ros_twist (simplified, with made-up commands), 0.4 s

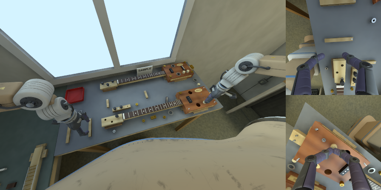R 282 -517 81, 0 -1 -100, -58 81 -1, 0, tips 0 -8 146, 0 5 144. L 295 251 102, 0 0 -100, 100 0 0, 47, tips 0 32 146, 0 -32 146. Base. Head -14 57. Camera 81 -17 646, 52 -13 -84, -25 -97 0

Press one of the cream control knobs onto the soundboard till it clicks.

right_twist: {linear: {x: 0.002, y: -0.003, z: 0.022}, angular: {x: 0.00, y: 0.00, z: 0.00}}
right_gripper: {position: 0.000}
right_thumb: {thumb_x: 0.000, thumb_y: 0.009, thumb_z: -0.003}
right_index: {index_x: 0.000, index_y: -0.011, index_z: -0.004}
left_twist: {linear: {x: 0.001, y: -0.002, z: 0.000}, angular: {x: 0.00, y: 0.00, z: 0.00}}
left_gripper: {position: 0.047}
left_thumb: {thumb_x: 0.000, thumb_y: 0.000, thumb_z: 0.000}
left_index: {index_x: 0.000, index_y: 0.000, index_z: 0.000}
cmd_vel: {linear: {x: 0.000, y: 0.000}, angular: {z: 0.000}}
head: {pan: 0.00, tilt: 0.00}
